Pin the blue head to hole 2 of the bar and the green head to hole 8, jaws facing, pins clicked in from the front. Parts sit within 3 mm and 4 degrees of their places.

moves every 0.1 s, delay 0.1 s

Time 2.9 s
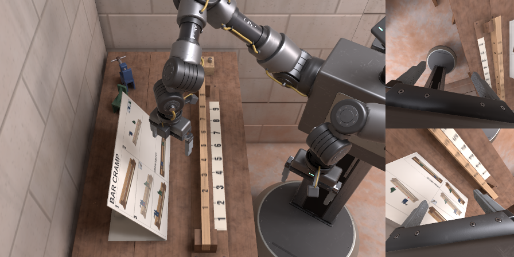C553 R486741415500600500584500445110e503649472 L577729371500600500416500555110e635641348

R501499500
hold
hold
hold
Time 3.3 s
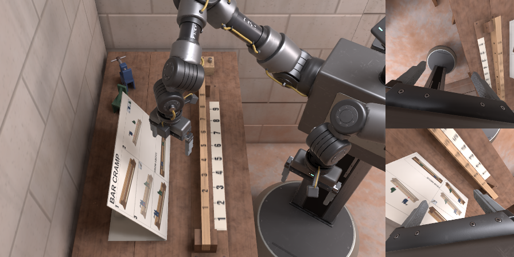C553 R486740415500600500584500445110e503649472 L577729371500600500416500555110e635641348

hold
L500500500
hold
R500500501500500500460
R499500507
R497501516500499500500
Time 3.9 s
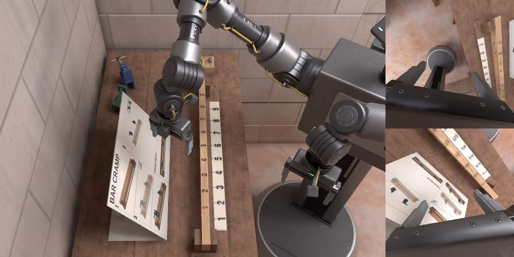C553 R486741415500600500584500445109e503649472 L577729371500600500416500555110e635641348

R494503531501496501500
R491505544502493501500
R488506552503490501500
R487507557503488501500
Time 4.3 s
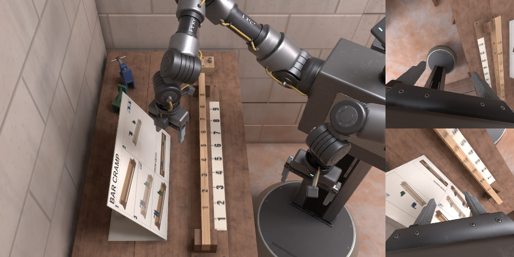C553 R483742426499600501586501449070e503651482 L577729371500600500416500555110e635641348

R485507558504486501500e510506538
R484507559504486501500e514500533
R483507559504487502500e515500530
R483507557504487502500e513505529
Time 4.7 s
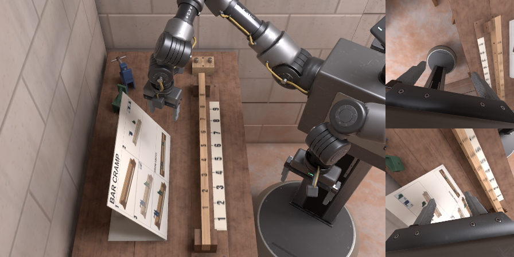C553 R477745450498600505594504466070e507654498 L577729371500600500416500555110e635641348

R481508557505487501500
R480509557505486501500
R479510556505487501500
R478510556505487501500
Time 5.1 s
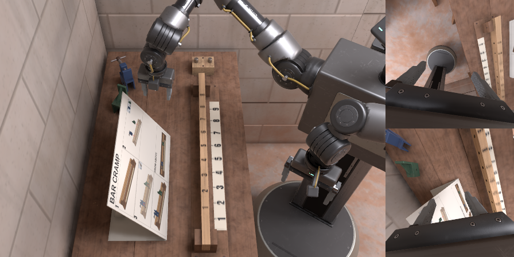C553 R470748473495599509599506485070e512657509 L577729371500600500416500555110e635641348

R477510556505487501500
R476510556505487501500
R474511554505487500500
R473512554505487500500
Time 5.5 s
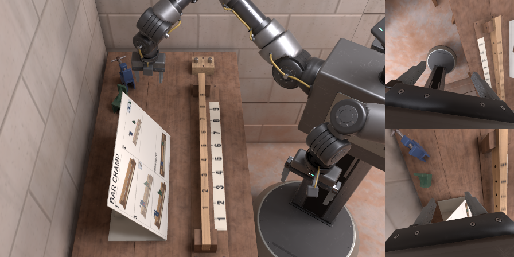C553 R461753495493599514600507504070e514659515 L577729371500600500416500555110e635641348

R471514552505487500500
R470515551505487500500
R468518550505486500500
R467519547505487500500
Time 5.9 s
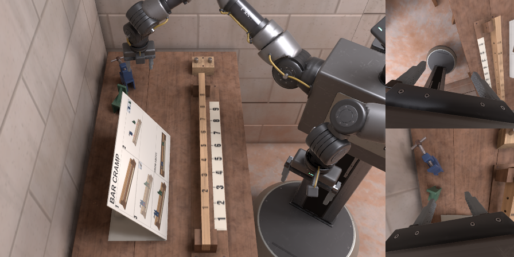C553 R450759516491598518597505522070e511664515 L577729371500600500416500555110e635641348

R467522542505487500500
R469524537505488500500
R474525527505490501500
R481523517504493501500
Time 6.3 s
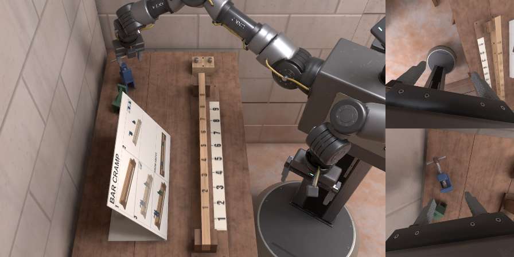C553 R437768533489597522592501540070e503675512 L577729371500600500416500555110e635641348

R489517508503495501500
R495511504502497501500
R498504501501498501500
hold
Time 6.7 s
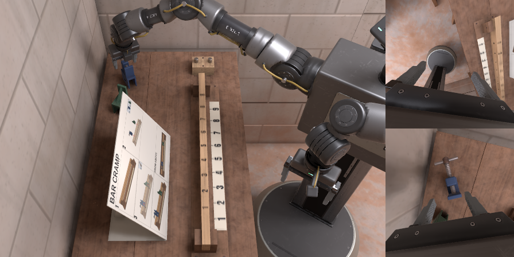C553 R432776537487596525588500547070e499684510 L577729371500600500416500555110e635641348

hold
R499499501
R496497504
R493494509
